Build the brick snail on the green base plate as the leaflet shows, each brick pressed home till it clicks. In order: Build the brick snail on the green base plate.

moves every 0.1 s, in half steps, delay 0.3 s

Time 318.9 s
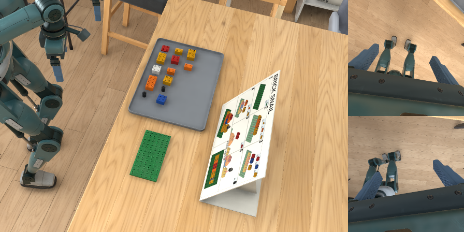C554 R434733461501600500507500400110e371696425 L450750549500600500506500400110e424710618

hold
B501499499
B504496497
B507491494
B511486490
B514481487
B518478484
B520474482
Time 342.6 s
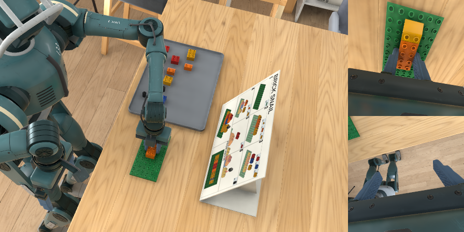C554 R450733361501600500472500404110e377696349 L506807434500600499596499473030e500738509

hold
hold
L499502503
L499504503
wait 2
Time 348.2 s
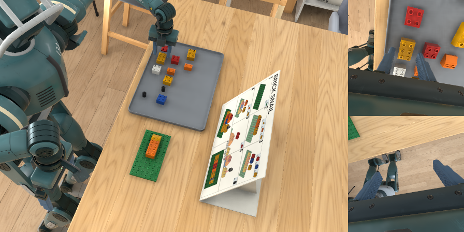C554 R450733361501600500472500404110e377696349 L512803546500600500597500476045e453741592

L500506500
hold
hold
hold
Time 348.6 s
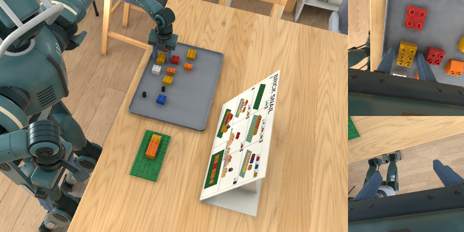C554 R450733361501600500472500404110e377696349 L512807546500600500597500476045e453742592

L500500500500500500460
L500500500500500500460
L500500500500500500460
L500500500500500500467
hold
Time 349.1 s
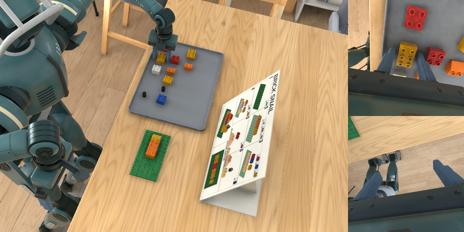C554 R450733361501600500472500404110e377696349 L512807546500600500597500476038e453742592

hold
L500492500
L500480500
L500462493
L498444482
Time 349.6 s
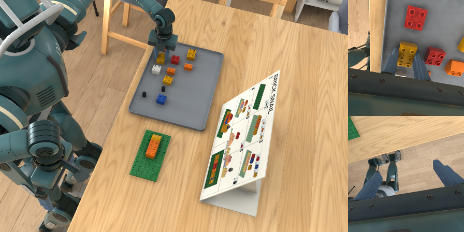C554 R450733361501600500472500404110e377696349 L512807546500600500597500476030e453742592

L496438457
L493446425e541480478
L492462402e560474467
L492478390e569474459
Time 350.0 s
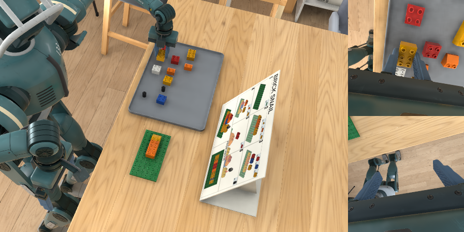C554 R450733361501600500472500404110e377696349 L512798543500600500597500476030e455740591

L490492387e574480448
L488498388e572480442
L488500388e571478434
L488500385
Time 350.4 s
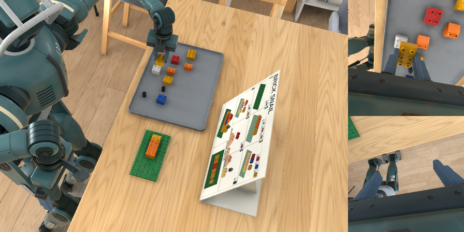C554 R450733361501600500472500404110e377695349 L511791523500600501597500476030e469735582

L490500384498502501500
L490500387
L490500387
L490500387e549488400
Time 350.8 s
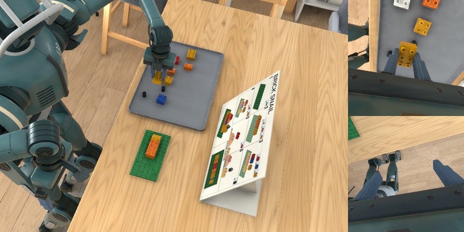C554 R450733361501600500472500404110e377696349 L508791499500600501597500476030e484731567

L490498387499502498500e541486396
L491498388e533492394
L490500387e525496390
L490500387e517500392
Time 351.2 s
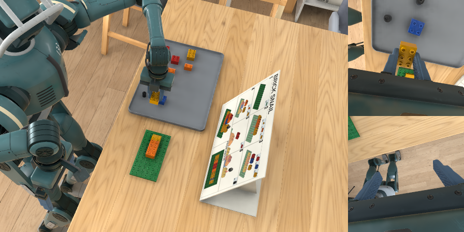C554 R450733361501600500472500404110e377695349 L506791475499600501597501475030e495729546

L490500387e509502391
L490500387e501502389
L491500388
L491500393499502498500
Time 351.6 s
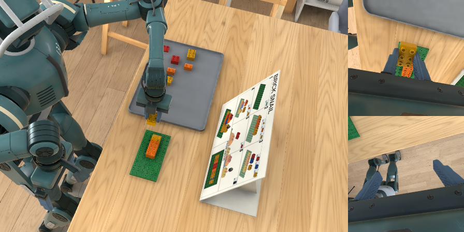C554 R450733361501600500472500404110e377695349 L504791451500600501597501474030e500729522

L493510411
L496528436
L500538464
L500536486
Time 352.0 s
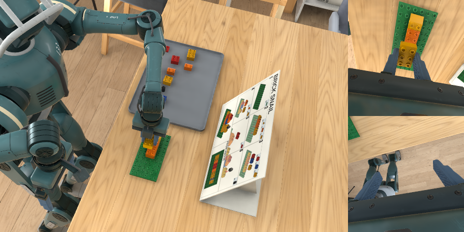C554 R450733361501600500472500404110e377695349 L503791430500600501597501474030e498729505

L501524497
L501512502
hold
hold
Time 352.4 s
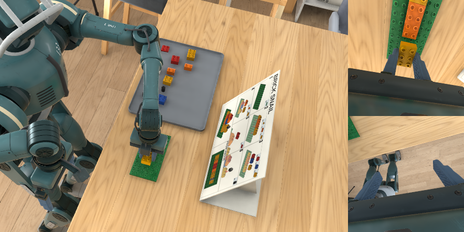C554 R450733361501600500472500404110e377696349 L502798421500600501596500473030e496734495

hold
L500506500
L501514502
L501518502
L501520502
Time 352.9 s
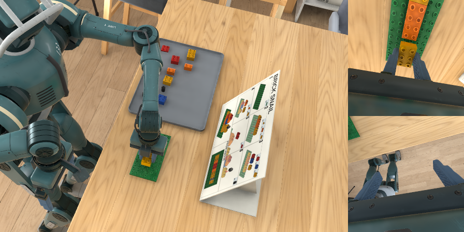C554 R450733361501600500472500404110e377696349 L502799421500600500596500473030e497735495

L501520502
L501518502
L501512502
L501508502
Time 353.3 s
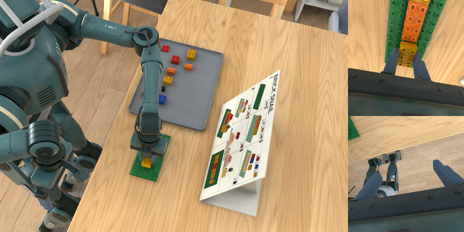C554 R450733361501600500472500404110e377696349 L502803421500600500596500473030e497737495

L500506500
L500508500
L500510500
L500512500
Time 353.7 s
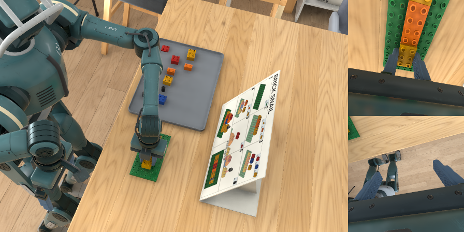C554 R450733361501600500472500404110e377696349 L502805421500600500596500473030e497738496

L500516500
L500520500
L500524500
L500524500503500501500
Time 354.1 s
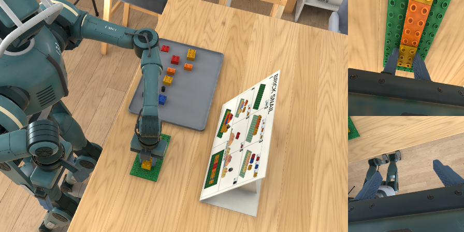C554 R449733361501600500472500404110e377695349 L502806421500600500596500473030e497738495

hold
L500524500501500502500
L501524502498500501500
L498522501
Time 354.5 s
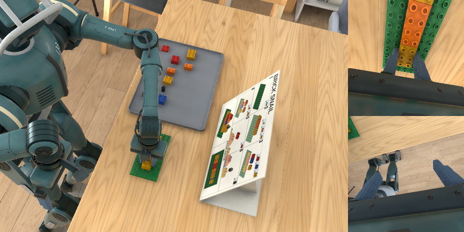C554 R449733361501600500472500404110e377696349 L502807421500600500596500474030e497739495

L500514500
L500504500
L500502500
hold
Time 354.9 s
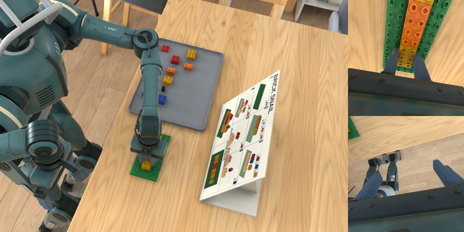C554 R449733361501600500472500404110e377696349 L502807421500600500596500474030e497739496

hold
L498502501501500502517
hold
hold
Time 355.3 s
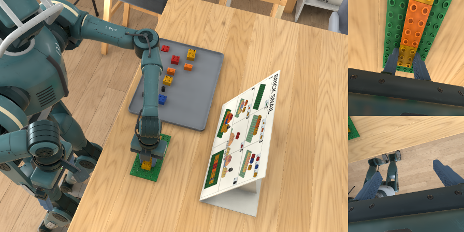C554 R450733361501600500472500404110e377696349 L502807421500600500596500474030e497739496

hold
L500498500
L502488499
L503476501
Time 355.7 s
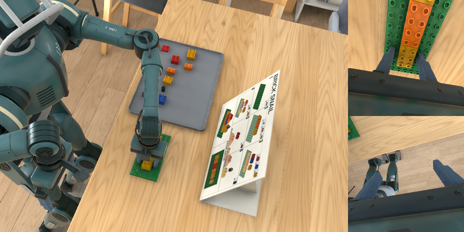C554 R450733361501600500472500404110e377696349 L502807421500600500596500474047e497739496

L502456506
L504440517
L509440547
L517452575
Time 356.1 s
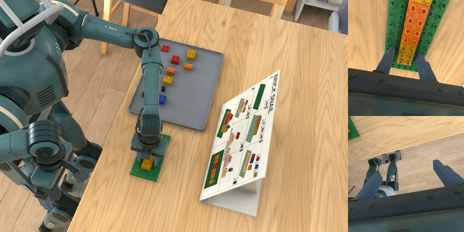C554 R450733361501600500472500404110e377696349 L502802422500600500596500474047e497736496

L521470597
L521484604
L522494605500498500500e504490603
L522498605e496488599
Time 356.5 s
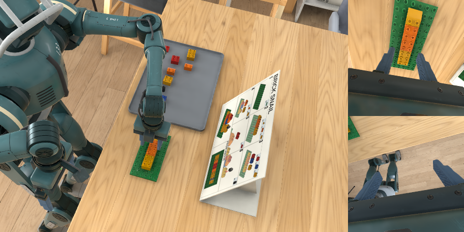C554 R450733361501600500472500404110e377696349 L505792436500600500596500474047e500730511

L522500605
L521498604
L522498605501498502500
L522498605
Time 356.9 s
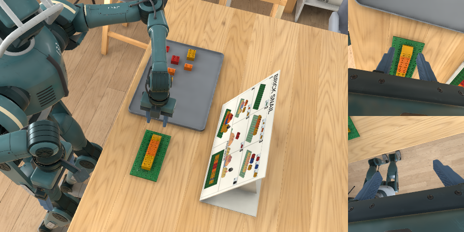C554 R450733361501600500472500404110e377696349 L510791458500600499597499474047e499728533

L521500604
L522498605
L521498604502498499500
L521498604
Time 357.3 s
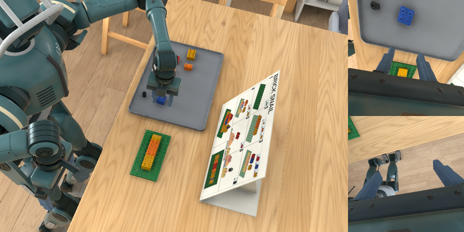C554 R450733361501600500472500404110e377696349 L514790480500600499597500475047e493730553

L522498605e452506568
L524498604e450504562
L523498603501498502500
L522500605
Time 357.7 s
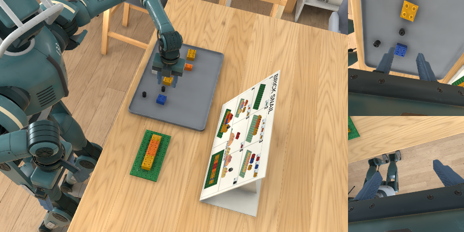C554 R450733361501600500472500404110e377696349 L518790503500600500597500476047e482732569

L522498605
L521500604
L521504597502498499500
L519512586
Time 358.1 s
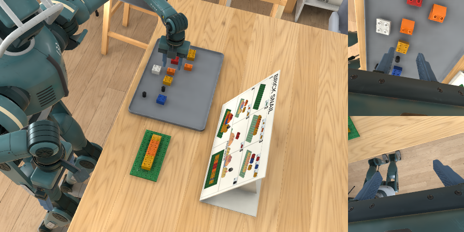C554 R450733361501600500472500404110e377696349 L522790522500600500597500477047e474734578

L512526562
L508538538
L505536518
L502526506
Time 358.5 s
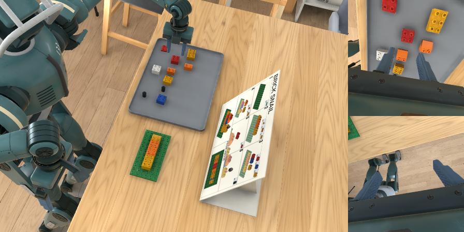C554 R450733361501600500472500404110e377696349 L526792542500600500597500478047e464737586

hold
L500504500
hold
hold
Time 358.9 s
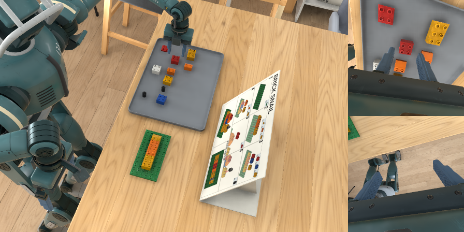C554 R450733361501600500472500404110e377696349 L527798545500600500597500478047e464739586

L500506500500498500500
L500512500
L500524500500496500500
L500534500500496500500
L500536500
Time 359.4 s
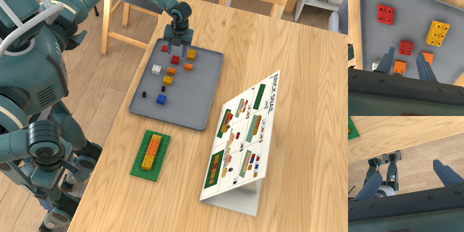C554 R450733361501600500472500404110e377696349 L527799545500600500598500479047e464739586

L500530500
L500522500
L500514500
L500508500
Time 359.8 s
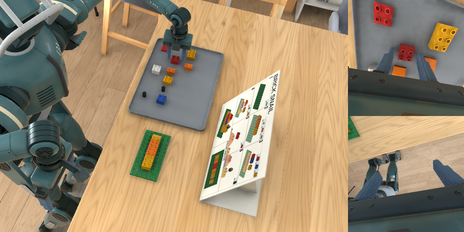C554 R450733361501600500472500404110e377696349 L527806545500600500598500480047e464740586

L500502500
hold
hold
L500500500500498500460
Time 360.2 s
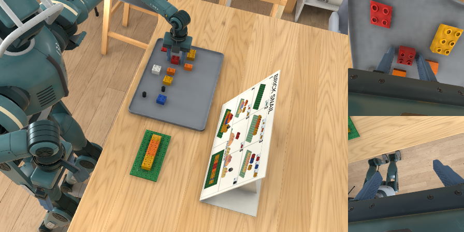C554 R450733361501600500472500404110e377696349 L527808545500600500598500480047e465741586

L500500500500498500460
L500500500500500500460
L500500500500500500462
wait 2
L500494500
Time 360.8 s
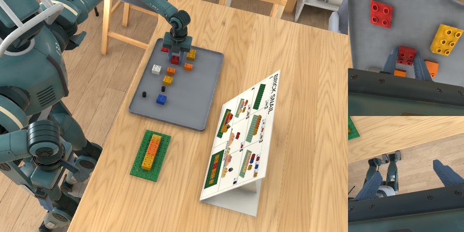C554 R450733361501600500472500404110e377696349 L527808545500600500598500481031e464741586

L500482500
L498464494e496488501
L497446485e501480497
L493438461500502500500e510482493
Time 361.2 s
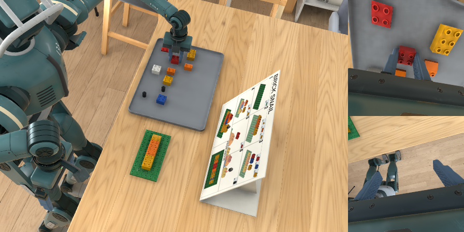C554 R450733361501600500472500404110e377696349 L527806545500600500598500481031e464740586

L488444431
L482460408
L480474398498502501500
L480486393
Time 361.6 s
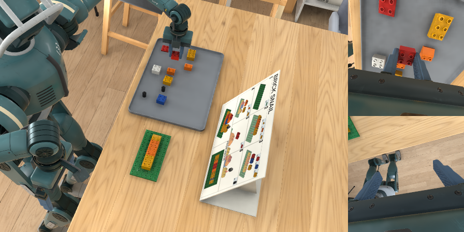C554 R450733361501600500472500404110e377695349 L525795537500600500598500480031e466737584

L478496392500502500500e550480452
L478498392500502500500
L478498392
L478498392498502501500
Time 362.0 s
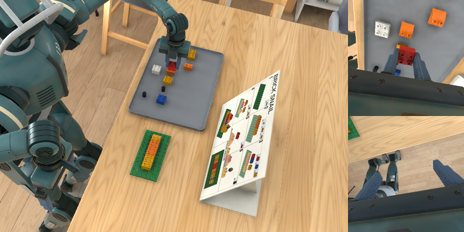C554 R450733361501600500472500404110e377695349 L522791518500600500598500479031e474735579

L478498392498504501500
L480498393
L480498393500502500500
L478498392499502498500e537486411
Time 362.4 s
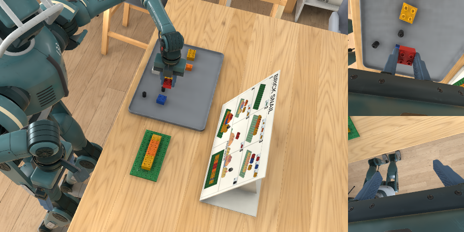C554 R450733361501600500472500404110e377696349 L518791495500600500597500478031e485731566

L478498392499502498500e530484408
L480498393
L480498393500502500500
L479498396500504500500
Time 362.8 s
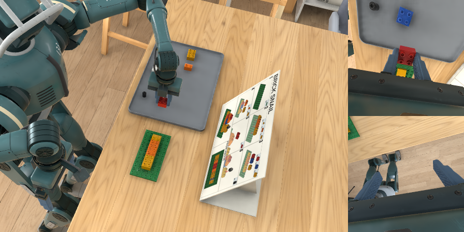C554 R450733361501600500472500404110e377696349 L513790469500600501597500476031e496729543

L480500401
L483510417
L490528442
L495538467
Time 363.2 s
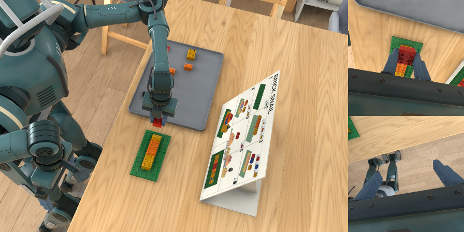C554 R450733361501600500472500404110e377696349 L509790450500600501597501474031e499728527

L497536488
L501522497
L500512500
hold
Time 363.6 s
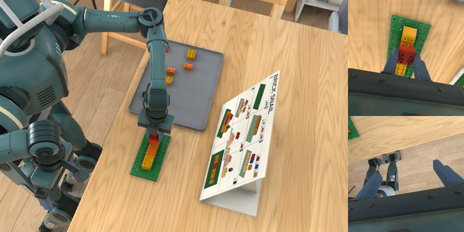C554 R450733361501600500472500404110e377696349 L507797439500600501597500474031e500732513

hold
hold
L500508500500502500500
L501514502
L501516502
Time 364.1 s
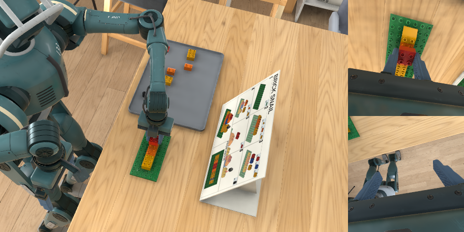C554 R450733361501600500472500404110e377696349 L507798439500600501597500474031e500733513

L501512502
L500508500
L500508500
L500510500
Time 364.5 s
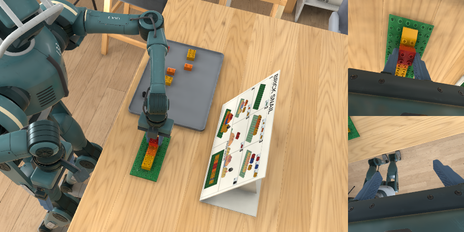C554 R450733361501600500472500404110e377696349 L507801439500600501596500473031e500734513

L500512500
L500516500
L500520500502500499500
L500518500501500502500
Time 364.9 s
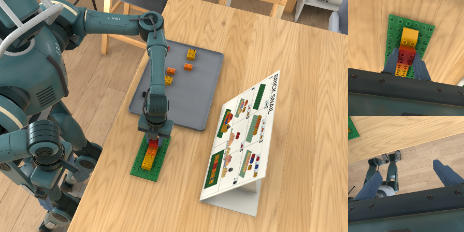C554 R449733361501600500472500404110e377696349 L507802439500600500596500473031e500735513

L500516500499500503500
L498516501498500501500
hold
L500508500
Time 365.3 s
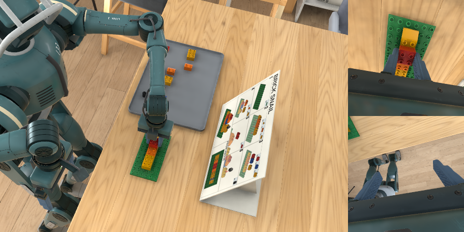C554 R449733361501600500472500404110e377696349 L507803439500600500596500473031e500736513

L500502500
hold
hold
hold
L500500500500500500516
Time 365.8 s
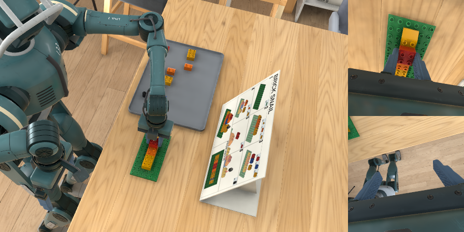C554 R450733361501600500472500404110e377696349 L507803439500600500596500473031e500736513

hold
hold
hold
L500494500
L500486500
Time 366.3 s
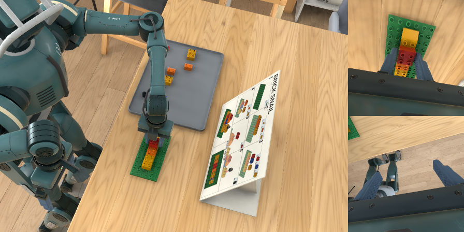C554 R450733361501600500472500404110e377696349 L507803439500600500596500473046e500735513

L501468502
L501450504
L504442524
L508446555500502500500e498464554
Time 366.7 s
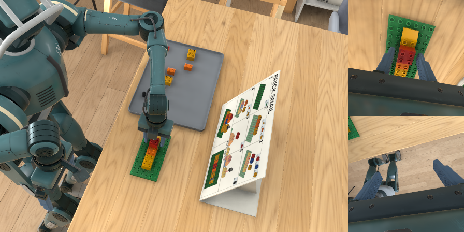C554 R450733361501600500472500404110e377696349 L507801439500600500596500473047e500734514

L510462584500504500500
L510478599501504502500
L512494600501506502500
L513500602
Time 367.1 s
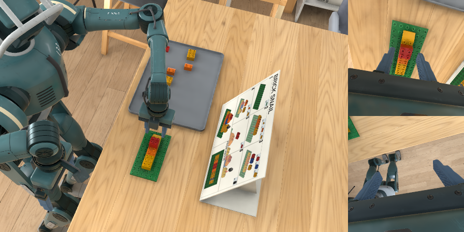C554 R450733361501600500472500404110e377696349 L508789447500600500596500472047e499727524

L513504602500504500500
L511506603500506500500
L510510599
L510518587501504502500
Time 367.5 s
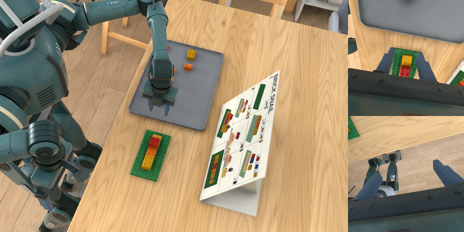C554 R450733361501600500472500404110e377696349 L511788468500600500595500469047e496728545

L508528567501504502500e474510551
L504538543
L503536522502502499500
L501528509
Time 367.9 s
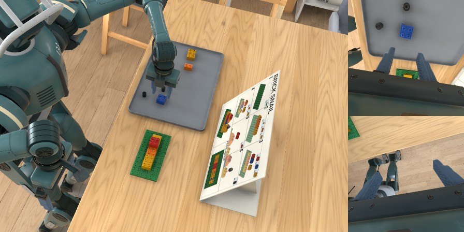C554 R450733361501600500472500404110e377696349 L513791488500600500594500466047e489731561

L501516502
L500506500
L500502500
hold
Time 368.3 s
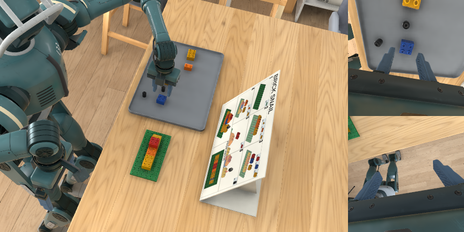C554 R450733361501600500472500404110e377696349 L513797492500600500593500464047e488733563

hold
L500506500
L501512497
L501524497500498500500
L501534497500496500500
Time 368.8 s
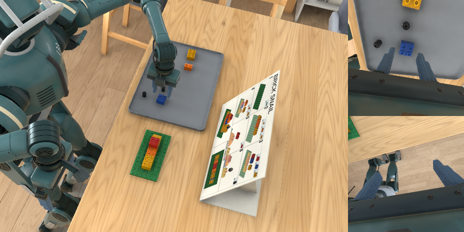C554 R450733361501600500472500404110e377696349 L513798492500600500594500465047e488734563

L501536497
L500532500
L500522500
L500514500
